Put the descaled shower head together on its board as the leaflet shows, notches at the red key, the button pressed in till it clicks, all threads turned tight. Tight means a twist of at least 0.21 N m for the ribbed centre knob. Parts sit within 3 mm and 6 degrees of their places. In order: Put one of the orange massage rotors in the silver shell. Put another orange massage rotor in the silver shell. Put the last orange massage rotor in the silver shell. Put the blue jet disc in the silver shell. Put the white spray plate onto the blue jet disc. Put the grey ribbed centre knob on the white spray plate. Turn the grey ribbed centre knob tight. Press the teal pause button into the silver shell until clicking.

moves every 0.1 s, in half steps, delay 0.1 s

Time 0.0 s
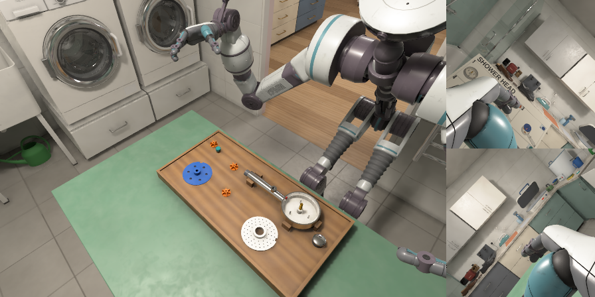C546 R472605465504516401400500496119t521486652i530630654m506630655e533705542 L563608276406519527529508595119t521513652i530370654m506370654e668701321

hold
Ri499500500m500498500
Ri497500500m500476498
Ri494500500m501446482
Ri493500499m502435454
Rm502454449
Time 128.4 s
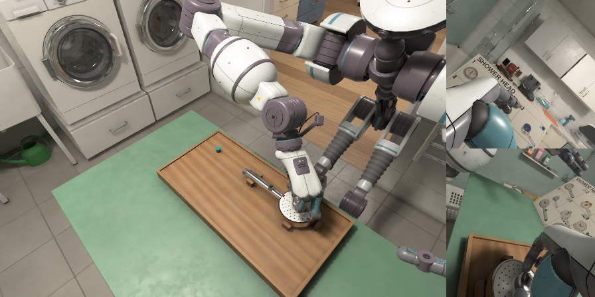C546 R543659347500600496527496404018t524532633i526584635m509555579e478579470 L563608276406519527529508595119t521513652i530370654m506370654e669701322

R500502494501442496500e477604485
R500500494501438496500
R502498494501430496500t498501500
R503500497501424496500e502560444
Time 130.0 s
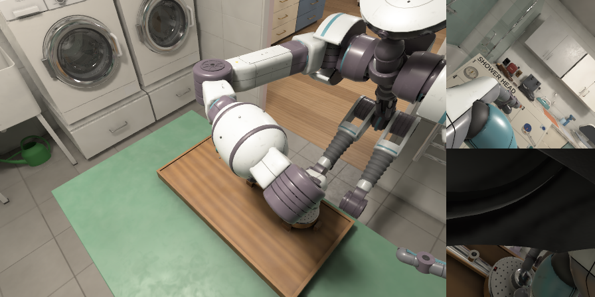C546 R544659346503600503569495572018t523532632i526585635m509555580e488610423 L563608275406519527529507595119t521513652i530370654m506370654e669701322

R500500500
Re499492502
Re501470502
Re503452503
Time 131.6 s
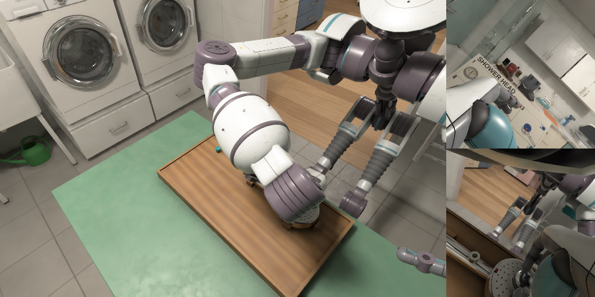C546 R544659347503600504569495572016t524533633i526585635m509554592e490597424 L563608276406519527529508595119t521513652i530370654m506370654e669701322

Rt500502499i500496499m500501500
Rt501507497i501491497m500500497
R499500502500504500500t501512496i502487495m500499496
R500500500500512500500t501513495i502487494m500500496
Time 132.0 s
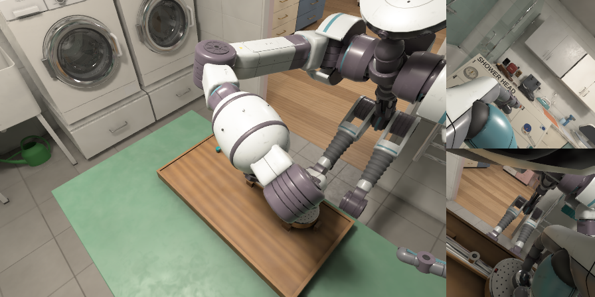C546 R544659347503600504570495571013t524535632i526582635m509554591e489597424 L563608276406519527529508595119t521513652i530370654m506370654e669701322

R500500500500524500500i502488496m500500496
R501500498500542500500t501508497i501492497m500500496e480498538
R501500498498560499500t502506499i501495499m500500496
R501500498498572499500t502507498i501493498m500500496e469490568 Le500500500
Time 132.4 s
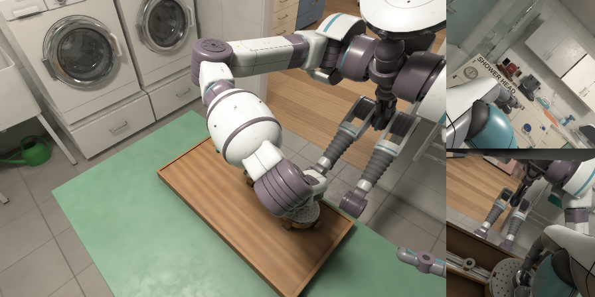C546 R544659347503600503584495554012t523535632i526582635m509554585e487597428 L563608275406519527529508595119t521513652i530370654m506370654e669701322

R499500498498574499500t501509497i501492497m500500496
R501500498498566499500t501511496i501490496m500500496e471490568
R500500500499558498500t502512495i502489495m500501497e478486564
R500500500499554498500t502514495i502488495
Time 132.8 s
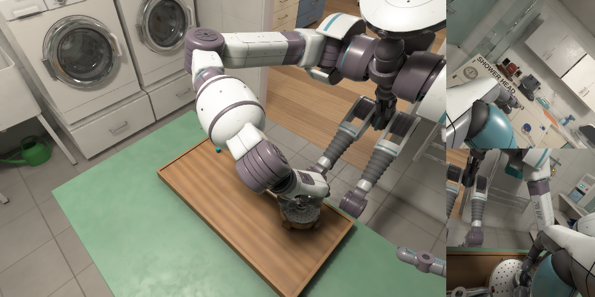C546 R544659346504600501600496508012t524535633i526581635m509554580e482595441 L563608276406519527529508595119t521513652i530370654m506370654e669701322

R498500499498552499500i502487495m500501499
R498500499498552499500t502514495e488482553
R498500501498552499500
R499500502498552499500e494466555
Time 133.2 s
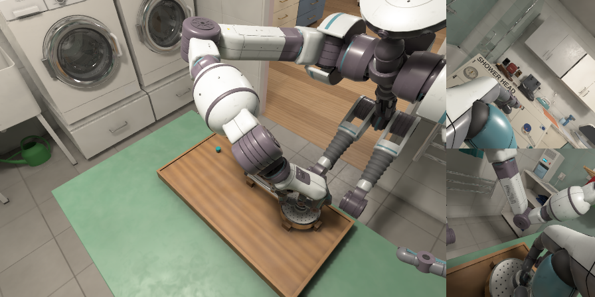C546 R544659346504600500596496471013t524535633i526581635m509555579e479591452 L563608276406519527529508595119t521513652i530370654m506370654e669701322

R498502501498552499500e500458548
R498502501498552499500
R498502501498550499500e512440537
R498502501500546500500e514440529
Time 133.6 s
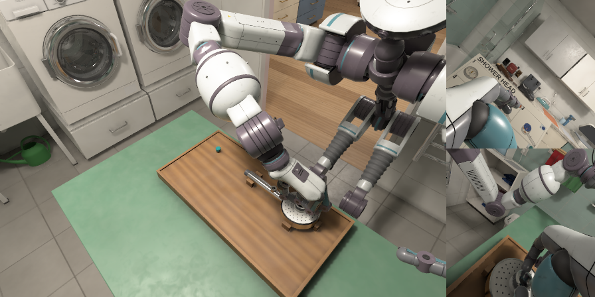C546 R543659346504600498579495438013t523535633i526581635m509555579e479583461 L563608276406519527529508595119t521513652i530370654m506370654e669701322

R497502503499542502500e509462524
R498502501499532502500e502484520
R498502501498524499500e500496515
hold
